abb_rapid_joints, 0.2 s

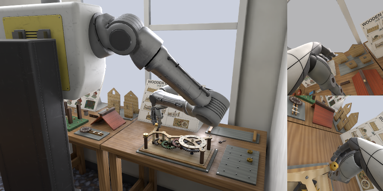R joints 17 47 -47 113 35 -51 13, 536 -209 94, 0 -2 -100, 73 68 -1, 29, tips 15 28 135, 26 73 136, 7 73 135, -11 44 71. L joints 80 66 -88 123 47 -65 88, 649 201 370, 0 0 -100, -100 0 0, 104, tips 9 10 133, 25 -112 135, 6 -113 135, -11 -113 131. Torso joints 910. Base. Camera -565 -524 607, 90 32 -29, 33 -94 -2
T_ROB_R: MoveAbsJ [16.9,47.4,-47.1,112.6,34.9,-50.9,13.0], vmax, fine, tool0;
T_ROB_R: g_MoveTo 28.9;
T_ROB_R: Set_thumb [14.8,27.8,134.7];
T_ROB_R: Set_index [25.7,72.7,135.6];
T_ROB_R: Set_middle [7.2,73.1,135.5];
T_ROB_R: Set_ring [-10.7,43.5,71.0];
T_ROB_L: MoveAbsJ [79.6,66.3,-88.3,122.7,46.7,-65.5,87.5], vmax, fine, tool0;
T_ROB_L: g_MoveTo 103.7;
T_ROB_L: Set_thumb [8.8,9.9,133.1];
T_ROB_L: Set_index [24.9,-112.5,134.8];
T_ROB_L: Set_middle [6.5,-112.5,135.3];
T_ROB_L: Set_ring [-11.4,-113.2,131.3];
Set_torso [910.5];
Set_base [0.0,0.0,0.0];

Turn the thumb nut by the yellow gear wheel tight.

T_ROB_R: MoveAbsJ [31.3,55.4,-58.3,107.2,70.9,-43.1,-25.1], vmax, fine, tool0;
T_ROB_R: g_MoveTo 28.8;
T_ROB_R: Set_thumb [15.0,27.8,134.7];
T_ROB_R: Set_index [25.8,72.2,135.6];
T_ROB_R: Set_ring [-11.3,43.9,70.3];
